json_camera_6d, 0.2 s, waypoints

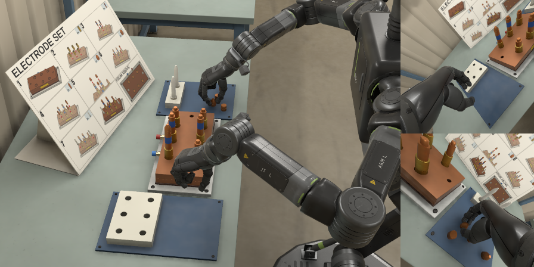R 43 -109 2014, 0 78 62, -100 4 -5, 12, tips 15 32 124, 24 59 125, 6 60 125, -10 40 63, -21 39 57. L -15 122 1476, 0 78 62, 90 27 -34, 26, tips 15 -26 125, 23 -67 125, 6 -68 125, -10 -40 66, -22 -39 59. Base. Camera 1192, 0 -78 -62
{"right": {"position": [0.043, -0.109, 2.014], "rotation": [0.067, 0.623, -0.779, -0.998, 0.042, -0.052], "gripper": 0.012, "thumb": [0.015, 0.032, 0.124], "index": [0.024, 0.059, 0.125], "middle": [0.006, 0.060, 0.125], "ring": [-0.010, 0.040, 0.063], "little": [-0.021, 0.039, 0.057]}, "left": {"position": [-0.015, 0.122, 1.476], "rotation": [0.433, -0.561, 0.706, 0.902, 0.270, -0.338], "gripper": 0.026, "thumb": [0.015, -0.026, 0.125], "index": [0.023, -0.067, 0.125], "middle": [0.006, -0.068, 0.125], "ring": [-0.010, -0.040, 0.066], "little": [-0.022, -0.039, 0.059]}, "base": [0.000, 0.000, 0.000]}

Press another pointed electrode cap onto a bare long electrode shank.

{"right": {"position": [0.036, -0.124, 1.989], "rotation": [0.067, 0.623, -0.779, -0.998, 0.041, -0.053], "gripper": 0.000, "thumb": [0.016, 0.043, 0.120], "index": [0.023, 0.052, 0.122], "middle": [0.006, 0.054, 0.123], "ring": [-0.010, 0.040, 0.060], "little": [-0.020, 0.039, 0.055]}, "left": {"position": [-0.015, 0.122, 1.476], "rotation": [0.433, -0.561, 0.706, 0.902, 0.270, -0.338], "gripper": 0.026, "thumb": [0.015, -0.026, 0.124], "index": [0.023, -0.067, 0.125], "middle": [0.006, -0.068, 0.125], "ring": [-0.010, -0.040, 0.065], "little": [-0.021, -0.039, 0.059]}, "base": [0.000, 0.000, 0.000]}
